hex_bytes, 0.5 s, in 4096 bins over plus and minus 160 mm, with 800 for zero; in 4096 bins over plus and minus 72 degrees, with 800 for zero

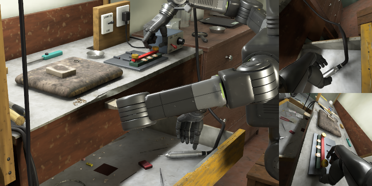R 70 496 1772, 0 100 0, -86 0 -51, 20, tips 17 23 107, 17 71 108, 7 43 74, -10 41 66, -21 39 59. L 200 745 1457, -4 99 -14, 16 -13 -98, 40, tips 15 -20 124, 21 -74 126, 4 -74 125, -13 -75 122, -28 -76 110. Base. Camera 1458, 1 36 93, 100 -2 0

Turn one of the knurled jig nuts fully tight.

7FE803824800800800DE581283E7FF80E7BF80180080080080080080080080080080080080080080080095C800800800800800800800800800800800800800800800800800800
